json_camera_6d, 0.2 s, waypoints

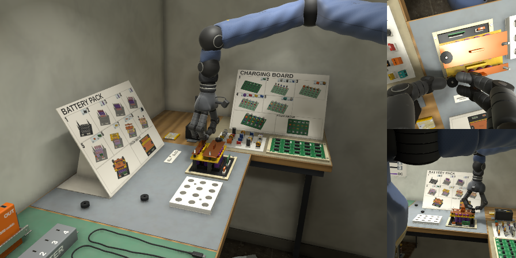R 45 31 1153, -4 95 31, -56 24 -79, 18, tips 0 -21 158, 15 17 159, -15 21 161. Base. Camera 1320, 1 -94 -35
{"arm": {"position": [0.045, 0.031, 1.153], "rotation": [0.826, 0.204, -0.526, -0.563, 0.238, -0.792], "gripper": 0.018, "thumb": [0.000, -0.021, 0.158], "index": [0.015, 0.017, 0.159], "middle": [-0.015, 0.021, 0.161]}, "base": [0.000, 0.000, 0.000]}

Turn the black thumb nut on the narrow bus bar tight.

{"arm": {"position": [0.043, 0.031, 1.154], "rotation": [0.908, 0.161, -0.388, -0.419, 0.271, -0.867], "gripper": 0.019, "thumb": [0.000, -0.021, 0.158], "index": [0.015, 0.020, 0.160], "middle": [-0.015, 0.020, 0.160]}, "base": [0.000, 0.000, 0.000]}
